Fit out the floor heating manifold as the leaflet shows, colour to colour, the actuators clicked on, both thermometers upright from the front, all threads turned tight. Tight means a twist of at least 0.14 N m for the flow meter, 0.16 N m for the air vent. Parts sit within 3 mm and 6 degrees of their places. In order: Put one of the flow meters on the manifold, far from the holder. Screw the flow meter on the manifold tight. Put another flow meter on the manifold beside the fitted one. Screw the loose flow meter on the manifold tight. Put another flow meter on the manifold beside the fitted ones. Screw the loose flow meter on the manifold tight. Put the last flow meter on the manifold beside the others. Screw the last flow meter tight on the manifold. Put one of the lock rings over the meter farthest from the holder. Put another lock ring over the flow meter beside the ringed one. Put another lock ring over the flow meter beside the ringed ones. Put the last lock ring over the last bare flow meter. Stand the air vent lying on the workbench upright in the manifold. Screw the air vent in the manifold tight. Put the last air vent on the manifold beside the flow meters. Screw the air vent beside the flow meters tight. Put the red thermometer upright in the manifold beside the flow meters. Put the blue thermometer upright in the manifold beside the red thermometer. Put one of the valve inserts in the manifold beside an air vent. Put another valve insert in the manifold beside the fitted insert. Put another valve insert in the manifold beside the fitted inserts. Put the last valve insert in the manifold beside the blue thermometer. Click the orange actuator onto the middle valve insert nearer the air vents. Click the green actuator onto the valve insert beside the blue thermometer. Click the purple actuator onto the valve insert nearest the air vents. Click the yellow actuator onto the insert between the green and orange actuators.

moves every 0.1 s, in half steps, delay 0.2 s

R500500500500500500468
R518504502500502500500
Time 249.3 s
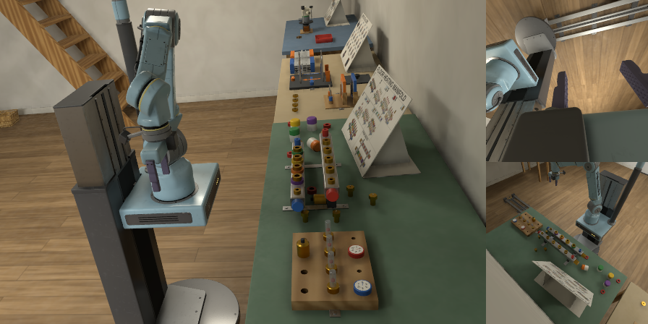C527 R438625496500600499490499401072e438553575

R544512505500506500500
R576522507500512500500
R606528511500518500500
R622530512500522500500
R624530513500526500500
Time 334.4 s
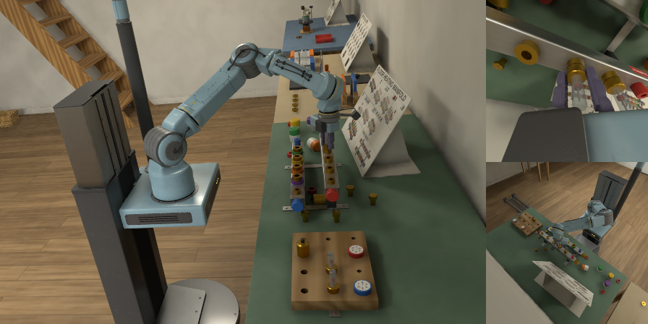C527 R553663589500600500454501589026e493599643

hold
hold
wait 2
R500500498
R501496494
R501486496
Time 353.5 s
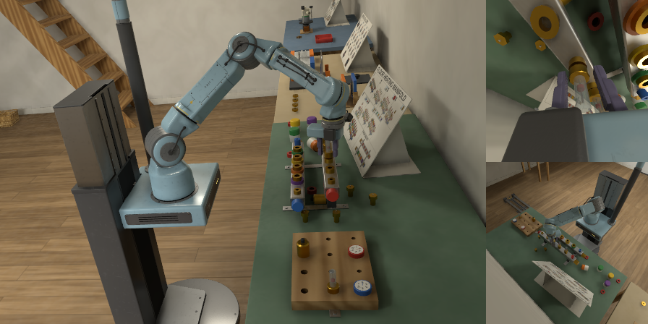C527 R553662573500600500407500536036e493585621

R495498515500386500500
R491500515500384500500
R487500512500386500500
R486500509500386498500
R484498507502386498500
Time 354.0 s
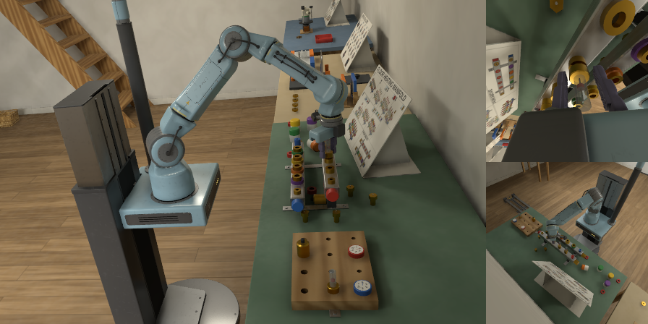C527 R552662578500600500427500432036e487577611

R484500501500386500500e482482466
R484500497500384500500e484484468
R484500497500384500500
R485498491500384500500
R488500489502388500500
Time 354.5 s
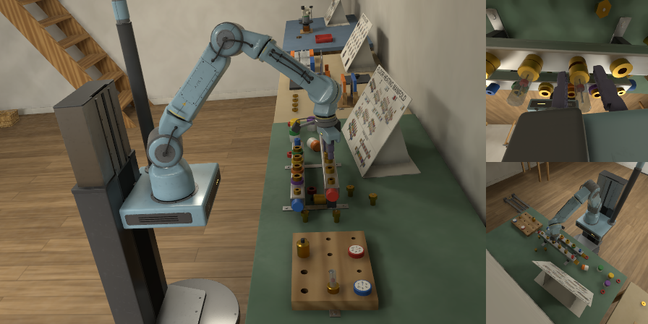C527 R548662579500600500527500404036e482571601

R490500488502390498500
R493500484502390498500
R497500485500400498500
R502500490500434500500
R505500497500470500463
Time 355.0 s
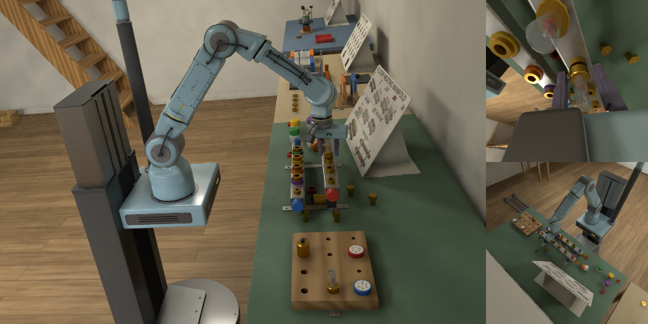C527 R545662576500600500598500479036e478568589

hold
R500500500500498500500
hold
hold
hold
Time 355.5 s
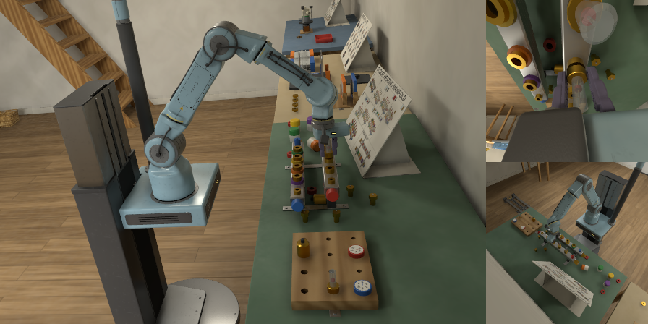C527 R546662574500600499599500512027e478568586

R498500500500512500500
R499500506500552500500e505500524
R500500510500592502500
R504500511500610502500
R506500509500612502500
